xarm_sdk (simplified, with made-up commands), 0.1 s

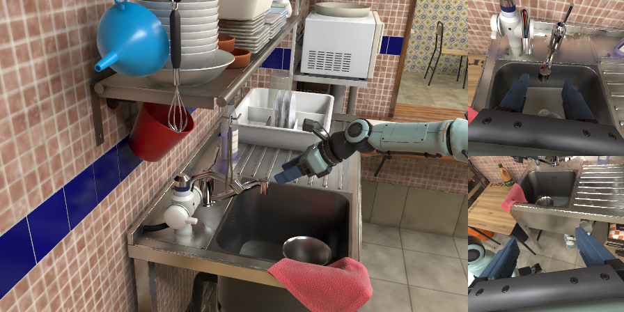R 264 -88 505, 26 78 -57, 93 -35 -5, 94. L 426 470 402, 63 47 -62, 60 -80 0, 56. Camera -345 1095 917, 77 -47 -43, -51 -86 3
right.set_servo_cartesian([264.5, -87.9, 504.8, -175.4, -55.1, 65.5])
right.set_gripper_position(850)
left.set_servo_cartesian([425.7, 470.4, 401.5, -179.9, -51.9, 36.6])
left.set_gripper_position(506)

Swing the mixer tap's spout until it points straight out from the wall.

right.set_servo_cartesian([264.5, -87.8, 504.8, -175.4, -55.1, 65.6])
left.set_servo_cartesian([428.8, 473.1, 398.5, -179.9, -51.9, 36.6])
left.set_gripper_position(479)
